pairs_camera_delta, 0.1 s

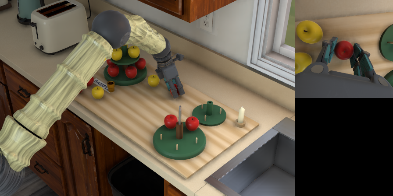R 119 -38 2013, 31 70 64, 34 55 -77, 48. Camera 2112, -2 -81 -59

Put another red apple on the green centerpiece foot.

position x=+0 y=-4 z=-2 grip=-10
